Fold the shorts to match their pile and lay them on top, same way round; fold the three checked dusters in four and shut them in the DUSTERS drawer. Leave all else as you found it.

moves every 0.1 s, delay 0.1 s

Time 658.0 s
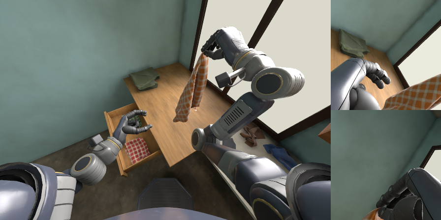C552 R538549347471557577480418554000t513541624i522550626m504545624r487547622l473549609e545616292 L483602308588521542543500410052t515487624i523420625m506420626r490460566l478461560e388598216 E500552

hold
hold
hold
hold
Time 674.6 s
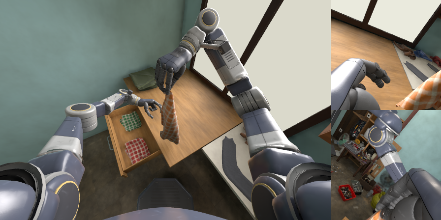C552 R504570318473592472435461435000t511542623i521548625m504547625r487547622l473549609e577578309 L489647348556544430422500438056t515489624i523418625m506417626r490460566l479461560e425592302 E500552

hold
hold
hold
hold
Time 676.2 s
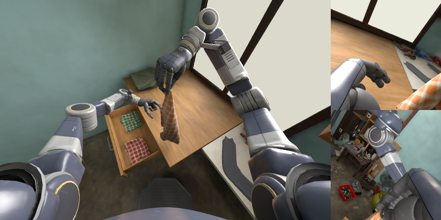C552 R504570318473592472435461435000t511542623i521548625m504547625r487547622l473549609e577578310 L489647348556544430422500438056t515489624i523418625m506417626r490460566l479461560e425592302 E500552

hold
hold
hold
hold
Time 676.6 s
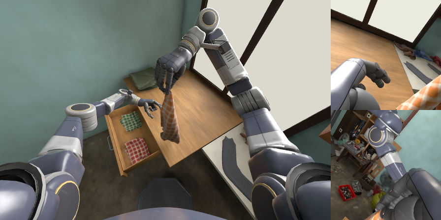C552 R504570318473592472435461435000t511542623i521548625m504547625r487547622l473549609e577578310 L489647348556544430422500438056t515489624i523418625m506417626r490460566l479461560e425592302 E500552

hold
hold
hold
hold
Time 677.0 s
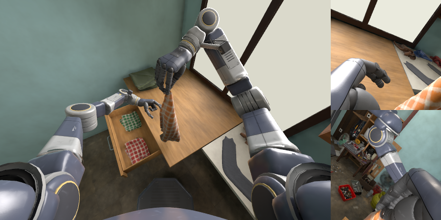C552 R504570318473592472435461435000t511542623i521548625m504547625r487547622l473549609e577578310 L489647348556544430422500438056t515489624i523418625m506417626r490460566l479461560e425592302 E500552

hold
hold
hold
hold
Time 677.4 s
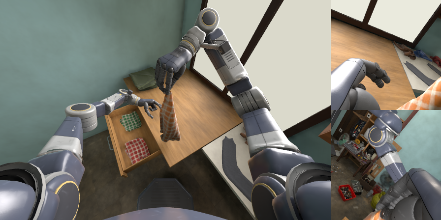C552 R504570318473592472435461435000t511542623i521548625m504547625r487547622l473549609e577578310 L489647348556544430422500438056t515489624i523418625m506417626r490460566l479461560e425592302 E500552

hold
hold
hold
hold
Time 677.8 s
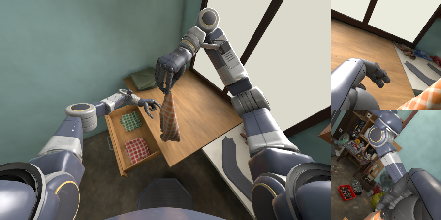C552 R504570318473592472435461435000t511542623i521548625m504547625r487547622l473549609e577578310 L489647348556544430422500438056t515489624i523418625m506417626r490460566l479461560e425592302 E500552

hold
hold
hold
hold
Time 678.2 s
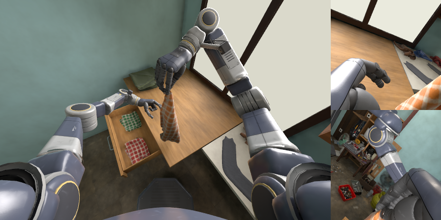C552 R504570318473592472435461435000t511542623i521548625m504547625r487547622l473549609e577578310 L489647348556544430422500438056t515489624i523418625m506417626r490460566l479461560e425592302 E500552

hold
hold
hold
hold
hold
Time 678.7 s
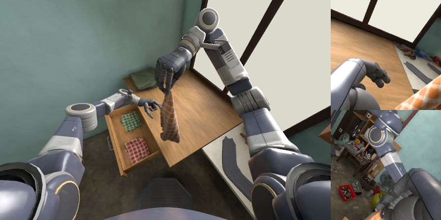C552 R504570318473592472435461435000t511542623i521548625m504547625r487547622l473549609e577578310 L489647348556544430422500438056t515489624i523418625m506417626r490460566l479461560e425592302 E500552

hold
hold
hold
hold
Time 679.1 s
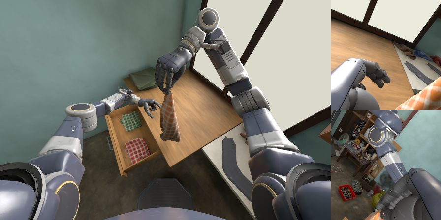C552 R504570318473592472435461435000t511542623i521548625m504547625r487547622l473549609e577578310 L489647348556544430422500438056t515489624i523418625m506417626r490460566l479461560e425592302 E500552

hold
hold
hold
hold
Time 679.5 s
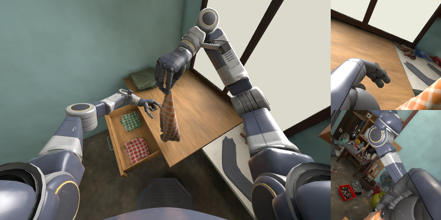C552 R504570318473592472435461435000t511542623i521548625m504547625r487547622l473549609e577578310 L489647348556544430422500438056t515489624i523418625m506417626r490460566l479461560e425592302 E500552

hold
hold
hold
R501500499500501500500 L500499498500499500500
R503500501500504500500 L499499496500497500500
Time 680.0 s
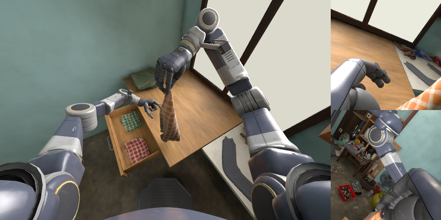C552 R504570318473592472435461435000t511542623i521548625m504547625r487547622l473549609e577578310 L489647348556544430422500438056t515489624i523418625m506417626r490460566l479461560e425592302 E500552

R504499502500506500500 L498500495500495500500
R504499503500508500500 L498500495500494500500
R504500503500509501500 L497500494499494500500
R505500503500508501500 L497500494499494499500
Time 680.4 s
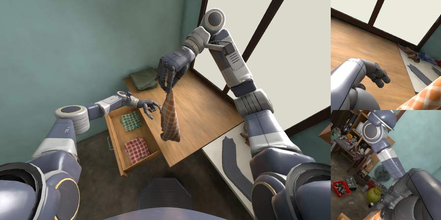C552 R505570320470592475429461442000t511542623i521548625m504547625r487547622l473549609e580579308 L488647347561543434427500432056t515489624i523418625m506417626r490460566l479461560e418591299 E500552

R505499504500508500500 L497500494500494499500
R505499504500509500500 L498500495500494499500
R505500503500509501500 L497500495500494500500
R505500503500508501500 L497500494500494500500
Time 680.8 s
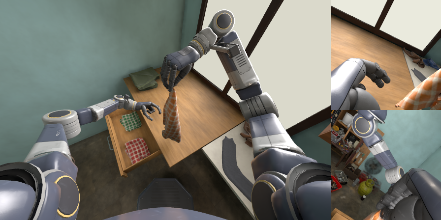C552 R507570322466592479422460452000t511542623i521548625m504547625r487547622l473549609e584581306 L487648345568542440433501426056t515489624i523418625m506417626r490460566l479461560e411592295 E500552

R505499503500508500500 L497500494500494499500
R504499503500509500500 L498501494499494499500
R504500504500509500500e511501494 L498500494499494500500
R504499503500508500500 L497500494500494500500
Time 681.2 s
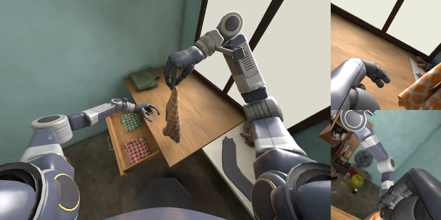C552 R509570325463591484416460463000t511542623i521548625m504547625r487547622l473549609e588583304 L486648344573541446441500420056t515489624i523418625m506417626r490460566l479461560e405593290 E500552

R505499503500508501500 L497500495500494499500
R505500503500509501500 L498500495500494499500
R505500504500509500500 L498500494500494500500
R504499503500509500500 L497501494500494500500
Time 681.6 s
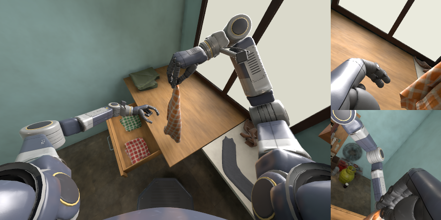C552 R511570327461591489413459474000t512542624i522548625m504547625r487547622l473549609e593584301 L485648342579540453448501414056t515489624i523418625m506417626r490460566l479461560e400594284 E500552

R504499503500509500500 L497501494499494499500
R504499503500508501500 L498500494499494499500
R505500503500508501500 L498500495500494499500
R505500504500509500500 L497500495500494500500
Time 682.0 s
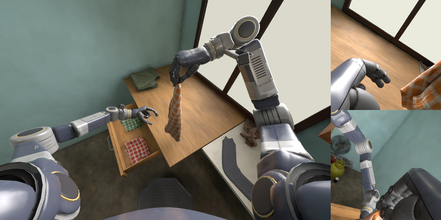C552 R512570329459591494410458486000t512542624i522549625m504547625r487547622l473549609e596586299 L484649340583539460457500410056t515489624i523418625m506417626r490460566l479461560e396595278 E500552

R505499503500509500500 L497500494500494500500
R504499503500508501500e508500494 L498500494500494499500
R504499503500508501500 L498501494500494499500
R504500503500508500500 L498500494499495500500
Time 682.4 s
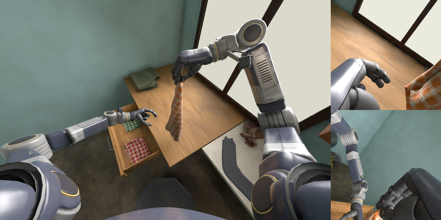C552 R514570332458591499409458498000t512542624i522549625m504547625r487547622l473549609e599587296 L483649338587538468466500406056t515489624i523418625m506417626r490460566l479461560e393596272 E500552

R503500502500507500500 L498500496499496500500
R502500502500505500500 L498500497500497499500
R501499500500503500500
R501499499 L500499499500499500500
